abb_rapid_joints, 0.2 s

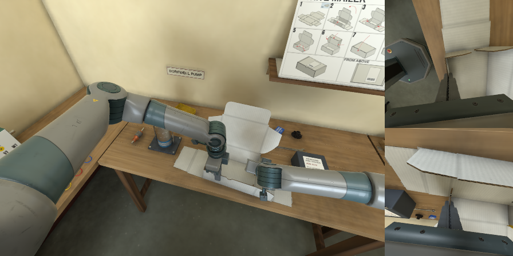R joints 60 42 -98 117 13 -82 102, 612 -226 50, 65 -15 -74, 22 97 0, 2. L joints 81 13 -110 98 79 -62 -15, 523 -43 57, -3 -14 -99, 98 -22 0, 2. Torso joints 782. Base. Camera 136 11 730, 70 10 -71, 15 -99 0
T_ROB_R: MoveAbsJ [59.8,41.8,-98.4,116.9,13.4,-82.4,102.3], vmax, fine, tool0;
T_ROB_R: g_MoveTo 2.1;
T_ROB_L: MoveAbsJ [80.6,13.1,-109.8,97.8,79.1,-61.8,-15.1], vmax, fine, tool0;
T_ROB_L: g_MoveTo 2.4;
Set_torso [781.8];
Set_base [0.0,0.0,0.0];

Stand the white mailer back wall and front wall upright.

T_ROB_R: MoveAbsJ [55.0,40.1,-102.3,117.0,-4.1,-87.6,108.0], vmax, fine, tool0;
T_ROB_R: g_MoveTo 0.0;
T_ROB_L: MoveAbsJ [80.6,13.0,-109.8,97.5,79.5,-62.1,-15.2], vmax, fine, tool0;
T_ROB_L: g_MoveTo 0.5;
